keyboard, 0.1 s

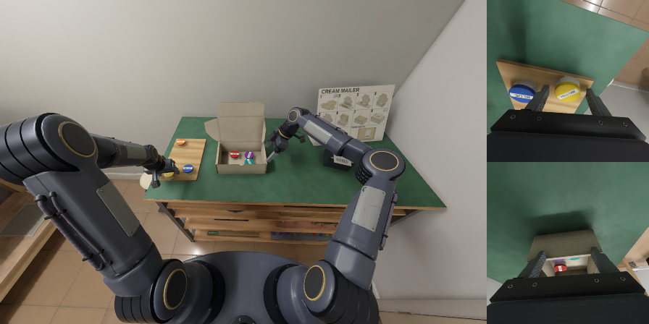R 120 571 547, -44 90 0, -2 -1 -100, 89. L -354 621 459, -5 93 36, -99 0 -14, 72. Base. Camera 655, 0 76 65, 100 0 0

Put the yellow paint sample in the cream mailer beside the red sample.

L> a1
